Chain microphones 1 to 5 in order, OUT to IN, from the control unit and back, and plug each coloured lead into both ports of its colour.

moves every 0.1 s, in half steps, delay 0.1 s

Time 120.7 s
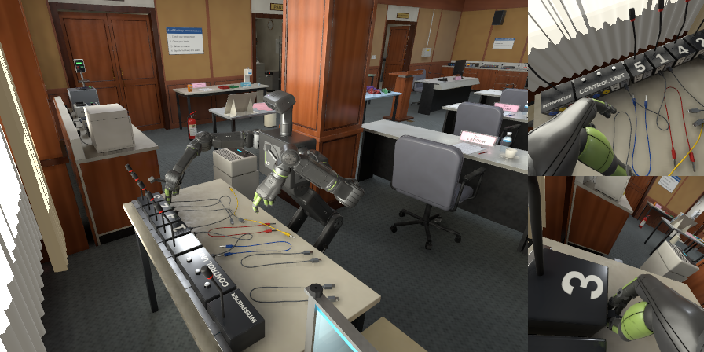C524 R367699616482598499475496597012t513533624i525559626m506561624r490542559l479540554e416627654 L500641510507587549577465553096t515512623i523394624m506394625r490460566l479461560e580633508

R520454511500498500500t501482500i499517499m500514501
R548442503500486500500t500493500i499506499m500505500r500500502l500500503
R575442493499470499500t500499500m500501500r500500502
R593462481497458500500t500502500i500499500m500499500r500500502
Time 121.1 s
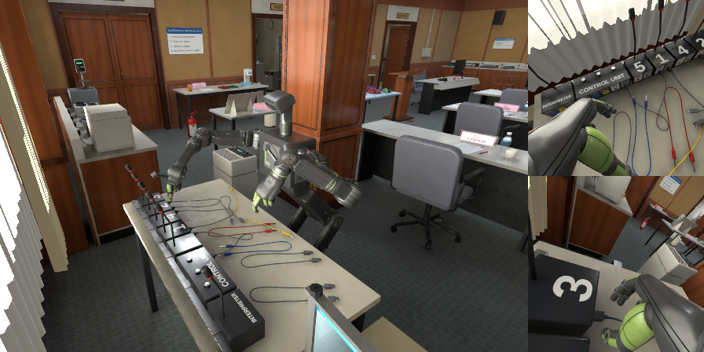C524 R373691617482598498470496595047t515515624i524577625m506577625r490541563l479539559e415620659 L500641510507587549577465553096t515512623i523394624m506394625r490460566l479461560e580633508

R603484468499450499500
R608498461499446499500t500501500r500499501e506476497
R608500458499446499500
R606498457500446497500
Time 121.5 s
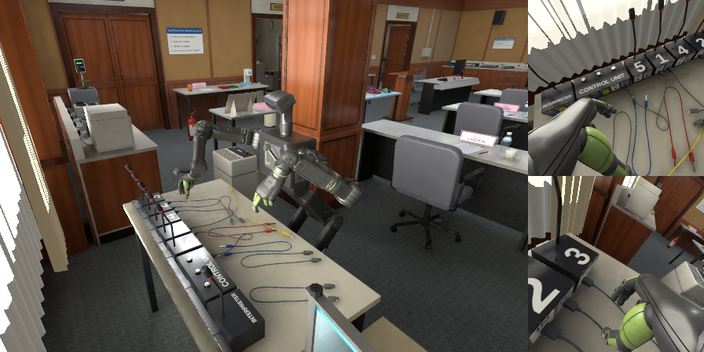C524 R395686610484598491439497579044t515517624i524576625m506576625r490541565l479539560e416613664 L500641510507587549577465553096t515512623i523394624m506394625r490460566l479461560e579633508

R606498457499444496500
R605498458497446497500
R606498457497446497500
R606500454500446497500
